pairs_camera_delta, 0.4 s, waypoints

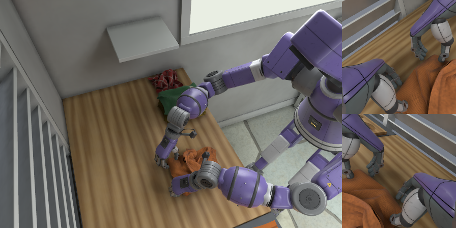R 0 203 1103, 22 63 75, -77 58 -27, 37, tips 15 21 125, 21 73 125, 4 73 125, -12 73 121. L 52 293 1031, 15 48 86, 99 -14 -10, 37, tips 15 -21 124, 21 -72 125, 4 -73 125, -12 -73 121. Base. Camera 1823, 0 -62 -78

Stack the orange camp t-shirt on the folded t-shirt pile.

R: position x=+0 y=+9 z=+11 rotation rx=+0.0 ry=-0.1 rz=+0.1 thumb thumb_x=+0 thumb_y=+0 thumb_z=+0 index index_x=+0 index_y=+1 index_z=+0 middle middle_x=+0 middle_y=+1 middle_z=+0 | L: position x=-1 y=+9 z=+11 rotation rx=-0.1 ry=-0.1 rz=+0.0 grip=-5 thumb thumb_x=+1 thumb_y=-5 thumb_z=+0 index index_x=+0 index_y=+2 index_z=+0 middle middle_x=+0 middle_y=+1 middle_z=+0 ring ring_x=+0 ring_y=+5 ring_z=+0
